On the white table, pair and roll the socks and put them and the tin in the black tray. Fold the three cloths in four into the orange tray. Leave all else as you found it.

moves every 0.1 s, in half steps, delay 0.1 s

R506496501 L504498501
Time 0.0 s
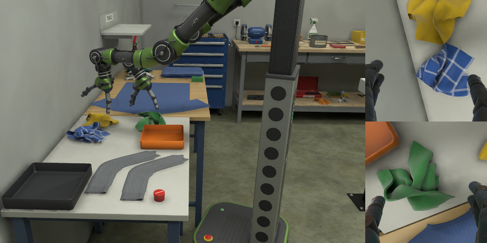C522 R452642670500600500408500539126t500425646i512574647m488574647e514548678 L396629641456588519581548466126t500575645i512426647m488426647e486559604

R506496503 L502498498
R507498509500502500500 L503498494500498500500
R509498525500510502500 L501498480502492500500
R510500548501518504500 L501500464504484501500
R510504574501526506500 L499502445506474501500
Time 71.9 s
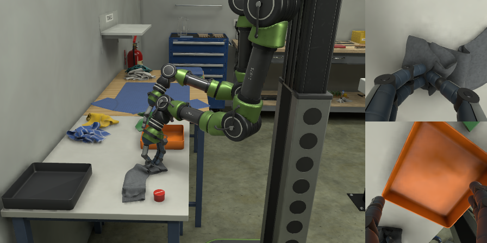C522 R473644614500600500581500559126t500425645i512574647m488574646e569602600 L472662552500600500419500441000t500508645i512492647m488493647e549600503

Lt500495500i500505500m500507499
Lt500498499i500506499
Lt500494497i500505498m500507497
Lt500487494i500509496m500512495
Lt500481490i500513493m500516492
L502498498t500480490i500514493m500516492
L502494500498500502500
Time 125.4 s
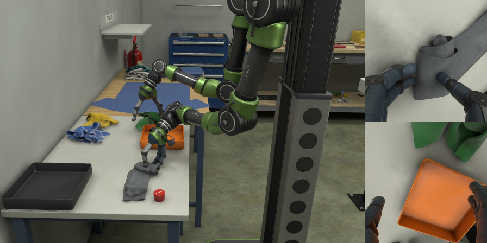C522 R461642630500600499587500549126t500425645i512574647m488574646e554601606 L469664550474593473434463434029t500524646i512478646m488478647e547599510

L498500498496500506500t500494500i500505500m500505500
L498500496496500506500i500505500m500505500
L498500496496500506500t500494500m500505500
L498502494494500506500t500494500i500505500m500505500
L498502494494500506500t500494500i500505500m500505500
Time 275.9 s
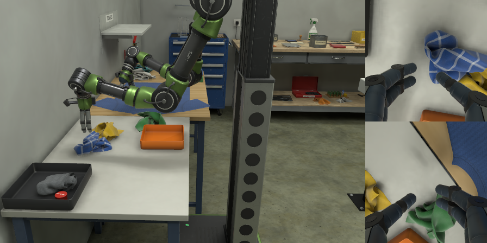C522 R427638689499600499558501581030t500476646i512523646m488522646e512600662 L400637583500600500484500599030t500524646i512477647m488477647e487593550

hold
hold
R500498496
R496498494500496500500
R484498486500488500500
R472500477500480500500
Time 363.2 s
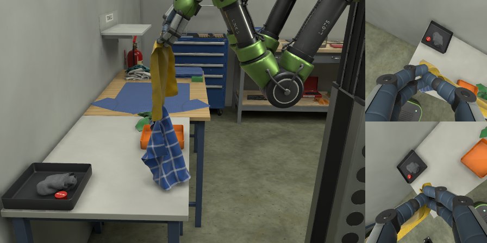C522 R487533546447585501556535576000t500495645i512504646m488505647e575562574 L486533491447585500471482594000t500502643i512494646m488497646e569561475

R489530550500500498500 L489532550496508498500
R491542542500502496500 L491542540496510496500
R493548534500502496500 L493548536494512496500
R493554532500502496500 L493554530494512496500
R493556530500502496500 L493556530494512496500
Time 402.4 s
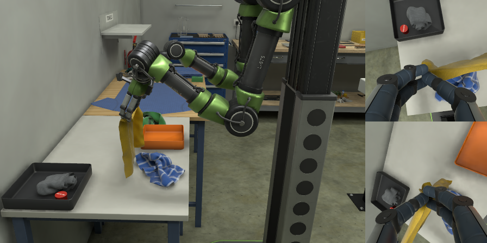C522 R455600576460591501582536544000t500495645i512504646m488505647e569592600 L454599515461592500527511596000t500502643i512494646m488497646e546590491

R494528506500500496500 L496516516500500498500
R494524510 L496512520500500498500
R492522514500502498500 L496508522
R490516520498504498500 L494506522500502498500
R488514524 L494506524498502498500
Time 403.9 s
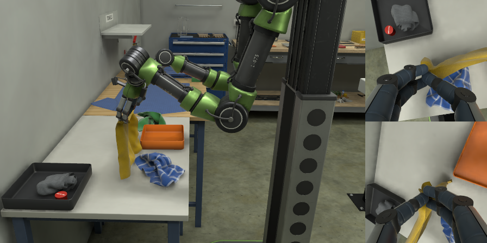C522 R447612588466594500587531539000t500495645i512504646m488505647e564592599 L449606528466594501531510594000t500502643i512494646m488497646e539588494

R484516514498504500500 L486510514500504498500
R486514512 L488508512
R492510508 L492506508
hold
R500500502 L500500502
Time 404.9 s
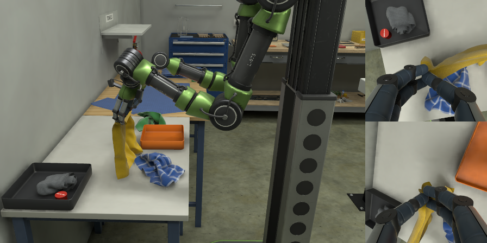C522 R444616592467595500588530536000t500495645i512504646m488505647e561592599 L445609531467594501533510594000t500502643i512495646m488497646e536587496

hold
R502498500
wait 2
R500500500
L500500500498500500500
R496504498 L496500500498502500500
R492508498 L492502500
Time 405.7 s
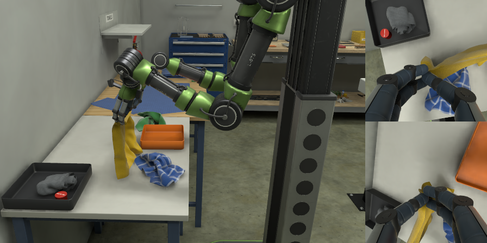C522 R443617592467595500588530536000t500495645i512504646m488505647e561592599 L445609531467594501534511594000t500502643i512495646m488497646e535587496

R486514498 L486502500
R484516498 L484504500500502498500
R482518498500500498500 L482504500498504498500
R482518496 L480504502
R482518496 L480504502
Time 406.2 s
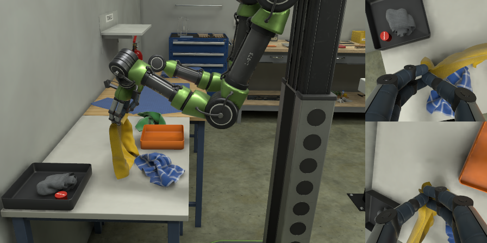C522 R440620591468595500588530536000t500495645i512504646m488505647e558591599 L442610531468595500535511593000t500502643i512495646m488497647e532586496

R482518496 L482504500498502498500
R482518496502502500500 L484506498
R482516494 L484506496498504498500
R482516492 L484510494
R482516490500500498500 L484508492500504500500
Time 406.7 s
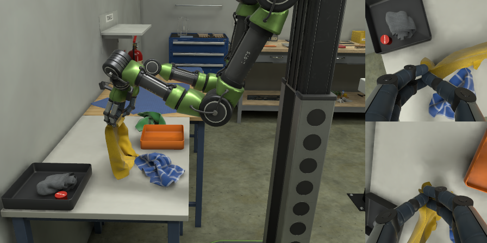C522 R436624590469595501589529536000t500495645i512504646m488505647e554591599 L438611531469595500537512592000t500502643i512495646m488497647e528584497

R482516490 L486510490
R484516490 L486508490500502500500
R484516490 L486510490500502498500
R484516488 L486510490498502498500
R484514490500500500500 L488510492
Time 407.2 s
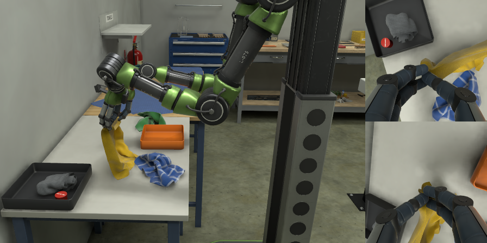C522 R431628588470595501589528536000t500495645i512504646m488505647e550590599 L434614529470596500539512591000t500502643i512495646m488497647e525583497

R486512492 L490506492498502500500
R490508494 L494504496500502500500
hold
R500500498500500500500 L500500498
hold
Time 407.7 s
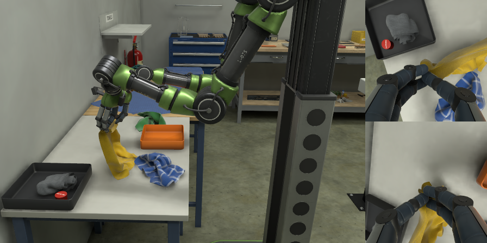C522 R429630587470595501589528536000t500495645i512504646m488505647e547590598 L432615528471596500540512591000t500502643i512495646m488497647e523582497

hold
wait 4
R504496500 L504498500
R506492500 L506496500
R510482500 L508490498500498502500
R514472500500498502500 L512484498502496502500
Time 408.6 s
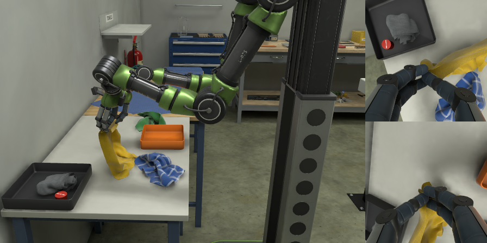C522 R429630587470595501589527536000t500495645i512504646m488505647e547590598 L432615528471596500540512591000t500502643i512495646m488497647e523582497

R518460500 L516480496502494504500
R522452500500498502500 L518476494504492504500
R524448500500498502500 L520474494504492504500
R526446498500498504500 L520472494504492504500
R526446498 L520474494502492504500
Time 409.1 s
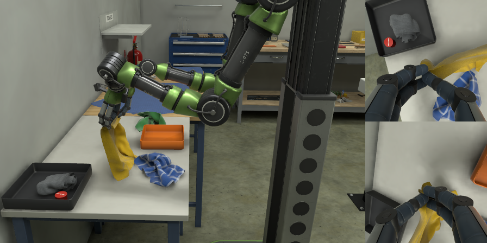C522 R432622587469595500588529537000t500495645i512504646m488505647e550591599 L434611527468595501536511593000t500502643i512495646m488497647e527584496

R524446498502498504500 L520472494502492504500
R524446500502496504500 L520474494502492504500
R526448498 L520474494502494504500
R528448496500498504500 L520474492502494504500
R528450494500498504500 L520474492502496504500
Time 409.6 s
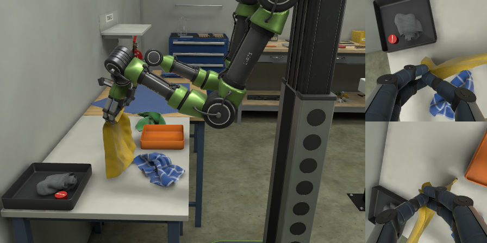C522 R437611587466594501587531539000t500495645i512504646m488505647e553591599 L438606526466594500531511595000t500502643i512494646m488497646e530585495

R526454494500498504500 L518478492502496504500
R524460494500498504500 L516480494502496504500
R518472496 L510486496
R512482498 L508490498
hold
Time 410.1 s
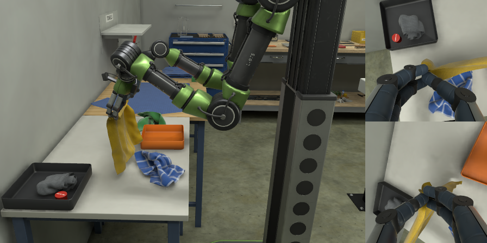C522 R442601586463593500585534540000t500495645i512504646m488505647e556591599 L442601525463593501527510596000t500502643i512494646m488497646e533587494

hold
L502498500
hold
hold
hold
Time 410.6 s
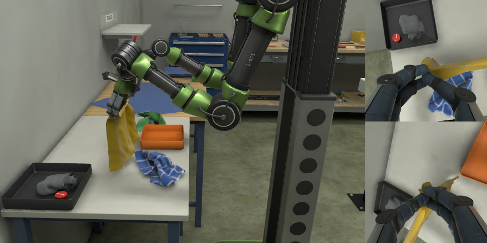C522 R443601586463593500585533540000t500495645i512504646m488505647e556591599 L442601525463593501527510596000t500502643i512494646m488497646e533587494

hold
B500497500
B501487500
B502472500
B503459500
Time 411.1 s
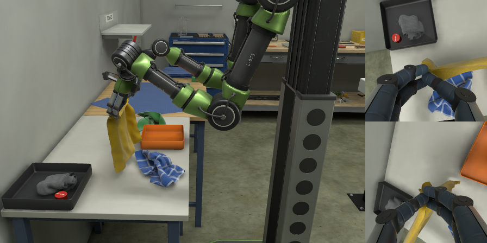C522 R443601587463593501585533541000t500495645i512504646m488505647e556591601 L442601526463593501527510596000t500502643i512494646m488497646e533587496

B504452500
B504452500
B503459500
R502496490502498502500 B502472500
hold
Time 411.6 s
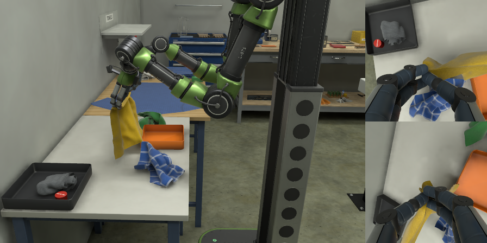C522 R441601613464593500585534540000t500495645i512504646m488505647e555591624 L440601552463593500527511596000t500502643i512494646m488497646e532587520

hold
R504496486
hold
hold
hold
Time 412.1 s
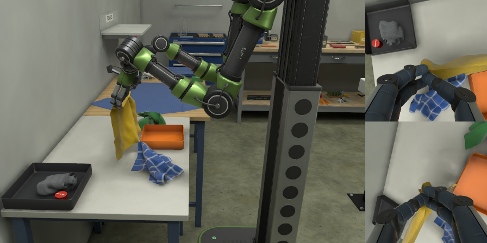C522 R441600612463593501585534541000t500495645i512504646m488505647e555591626 L440601551463593501527510596000t500502643i512494646m488497646e532587522

hold
hold
hold
hold
hold
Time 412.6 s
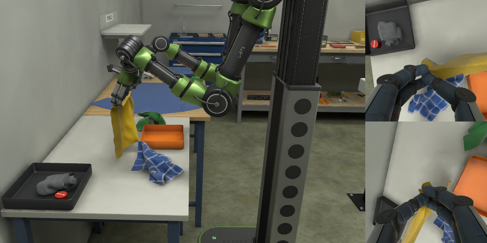C522 R441601614463593500585534541000t500495645i512504646m488505647e555591627 L440601553463593501527510596000t500502643i512494646m488497646e532587522

hold
hold
hold
hold
hold
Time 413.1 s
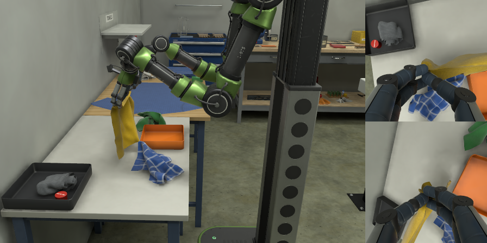C522 R441601613463593500585534541000t500495645i512504646m488505647e555591627 L440601553463593501527510596000t500502643i512494646m488497646e532587522

hold
hold
hold
hold
hold
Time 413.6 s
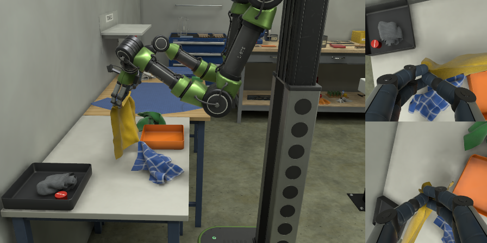C522 R441601613463593500585534541000t500495645i512504646m488505647e555591627 L440601553463593501527510596000t500502643i512494646m488497646e532587522

hold
hold
hold
hold
hold
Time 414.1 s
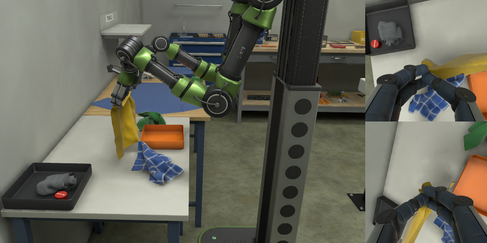C522 R441601613463593500585534541000t500495645i512504646m488505647e555591627 L440601553463593501527510596000t500502643i512494646m488497646e532587522

hold
hold
hold
hold
hold
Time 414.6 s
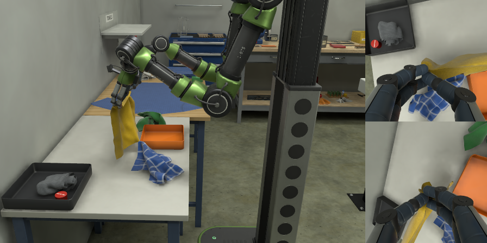C522 R441601613463593500585534541000t500495645i512504646m488505647e555591627 L440601553463593501527510596000t500502643i512494646m488497646e532587522

hold
hold
hold
hold
R502500500
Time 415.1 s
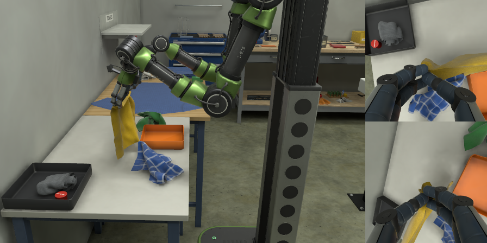C522 R441601613463593500585534541000t500495645i512504646m488505647e555591627 L440601553463593501527510596000t500502643i512494646m488497646e532587522

R500502500 L500500500
R494506498 L494506498
R488508498 L488510498500502500500
R482514496 L482514496
R478516496500500498500 L478516496498502500500
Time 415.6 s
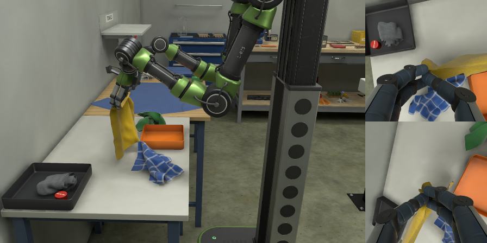C522 R439602613463593500585534541000t500495645i512504646m488505647e554591627 L439602552463593501528510596000t500502643i512494646m488497646e531586522

R476520496 L474518496498502498500
R474518496 L474520496498504498500
R476520496 L474520496
R476520496 L476520496
R476520496500502500500 L476520496498502500500
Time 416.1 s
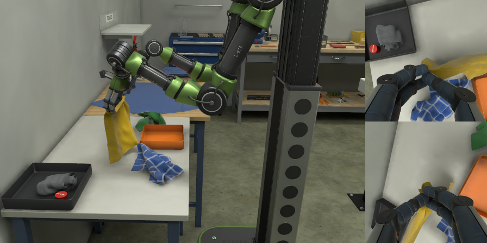C522 R434606612464593500585533541000t500495645i512504646m488505647e550591626 L433606552464593501530511595000t500502643i512494646m488497646e527585522

R476520496500502498500 L476520496498504500500
R476520496 L476520496
R476520496498502498500 L476520496500504498500
R476520496 L476522496
R476520496 L476520496498502498500
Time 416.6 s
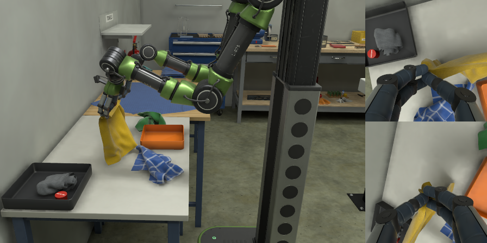C522 R428611612465594500586532540000t500495645i512504646m488505647e546590626 L427611551465594501532511594000t500502643i512494646m488497646e523583523

R476520496 L476520496498502500500
R476522498 L478522496498504500500
R478524498 L478522496
R480524498 L478524498500504500500
R480522498500502500500 L480524498
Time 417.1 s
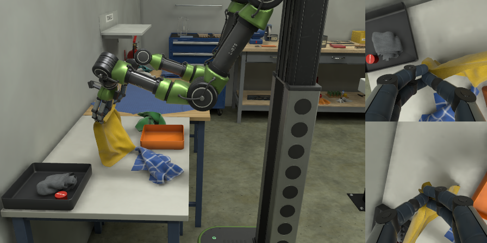C522 R422617611465594500586532540000t500495645i512504646m488505647e541589625 L421617550466594500534512593000t500502643i512495646m488497646e518581523

R480522498 L480524498498504500500
R482522498 L482520498
R484518498 L484518498
R490512500 L490512500
R494506500
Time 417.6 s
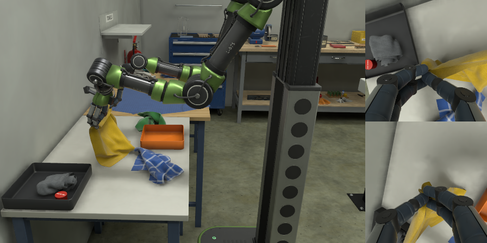C522 R418621611466594500587531539000t500495645i512504646m488505647e538588625 L417621550466594500536513592000t500502643i512495646m488497647e515579523

L500500500
hold
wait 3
R504498500
R506498500 L504500500 B501500500
R510498500 L508498500 B503500500
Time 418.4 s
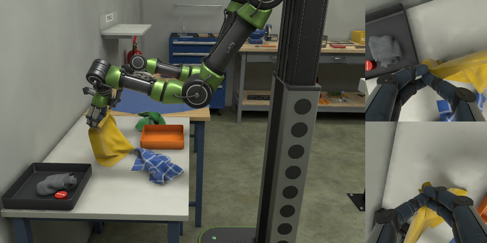C522 R418622611466594500587531539000t500495645i512504646m488505647e537588625 L417622550466594500536513592000t500502643i512495646m488497647e514579523

R512498498 L512500500 B505500500
R514498498 L516500498500502500500 B506499500
R518498498 L520500498 B507499500
R522500500 L524498498 B509499500
R528500500 L528498498 B510500500
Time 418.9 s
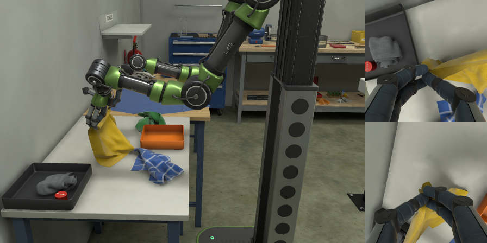C522 R417622611466594501586531539000t500495645i512504646m488505647e537589626 L416622550466594501537513592000t500502643i512495646m488497647e514580523

R530498498 L530498498 B511500500
R532498495 L532500497 B512499500
R536498495 L536500497 B514499500
R536500497 L536500497 B515499500
R538500497 L538498497 B515499500
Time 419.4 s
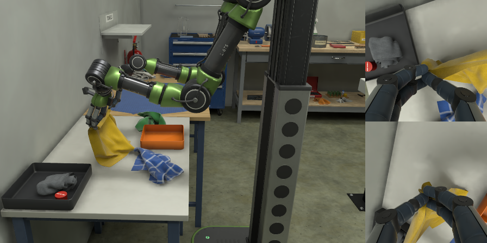C522 R417622611466594500586532539000t500495645i512504646m488505647e536590626 L416622550466594501537513592000t500502643i512495646m488497647e513583523

R540500497 L540498497 B515499500
R544498497 L544498497 B516499500
R546498497 L546498497 B517499500
R544498495 L544500495 B517499500
R544498495 L544500495 B517499500
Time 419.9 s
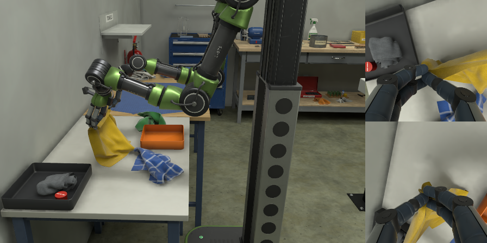C522 R417622611465594500586532539000t500495645i512504646m488505647e536591627 L416621550466594501537513592000t500502643i512495646m488497647e512586523

R544500495 L544498495 B517499500
R544500497 L546498497 B517499500
R544498497 L544498497 B516499500
R544498497 L542500497 B516499500
R542498497 L542500497 B515499500
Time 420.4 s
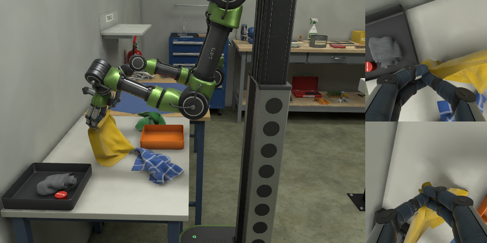C522 R417622611466594500586532539000t500495645i512504646m488505647e536592629 L416622550466594501537513592000t500502643i512495646m488497647e512589522

R540500497 L538498497 B514499500
R536500497 L538500497 B514499500
R534498497 L534498495 B513499500
R530498498 L532500495 B512499500
R530498498 L528498498 B510500500
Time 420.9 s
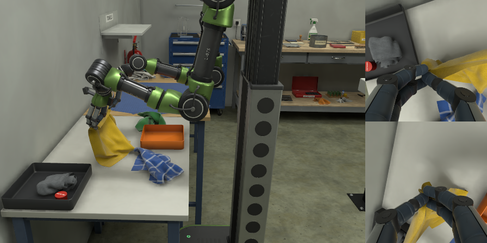C522 R417622611466594500587531539000t500495645i512504646m488505647e536591631 L416622550466594501537513592000t500502643i512494646m488497647e511590522

R528498498 L528498498 B509500500
R524500498 L524498498 B508500500
R520498498 L520498498 B507499500
R514498498 L514500500 B505499500
R512500500 L512500500 B503500500
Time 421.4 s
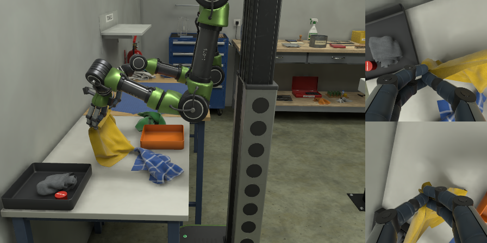C522 R418622611466594501586532539000t500495645i512504646m488505647e536591632 L417622550466594501537513592000t500502643i512494646m488497647e511591522

hold
hold
hold
hold
hold
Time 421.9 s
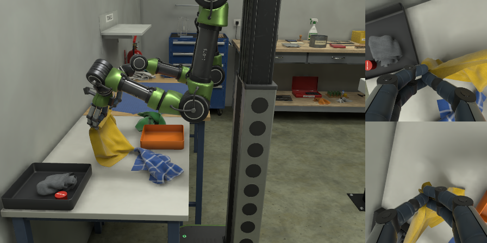C522 R418622610466594500586531539000t500495645i512504646m488505647e536591632 L417622550466594501537513592000t500502643i512494646m488497647e512591521

hold
hold
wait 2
R502500500 L502500500
R500502500 L500502500
R494506500 L492506500
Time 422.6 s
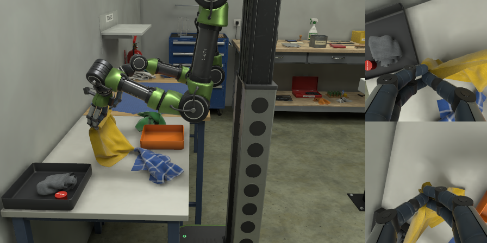C522 R418622611466594500587531539000t500495645i512504646m488505647e536591632 L417622550466594501537513592000t500502643i512495646m488497647e512591521

R486510500500498500500 L486510500
R480516500 L478516500
R476520500502496498500 L474520500
R476522500 L470522500500500498500
R474522500502496498500 L470522500
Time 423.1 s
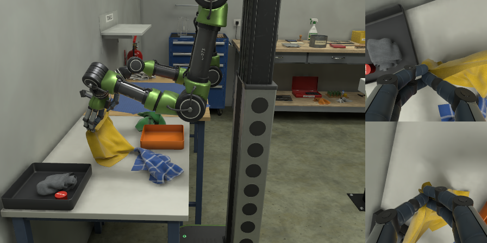C522 R414626611466594501586530541000t500495645i512504646m488505647e532591632 L412625550466594500537513592000t500502643i512495646m488497647e508591522

R474524500 L470522500
R472522500502496500500 L472524500
R474522500 L470522500
R474524500500496500500 L470524500
R476524500 L472522500500500500500
